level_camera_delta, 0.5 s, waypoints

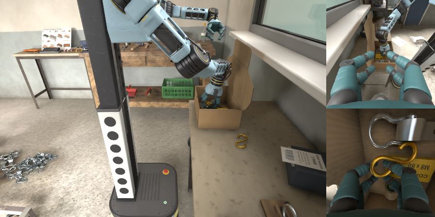R 216 485 866, -23 97 2, 97 23 -8, 10, tips 19 -13 131, 19 13 131, -19 12 131, -19 -12 131. L 297 173 1146, -7 42 -90, -100 0 8, 25, tips 18 21 132, 19 -21 131, -19 -20 131, -19 21 131. Base. Camera 1327, -2 49 87, 100 4 0

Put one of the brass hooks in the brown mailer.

R500498499500500500533t500485500i500520499m500515500r500484500 L500500500500500500499t500500500i500500501m500500500r500500500 B500500500
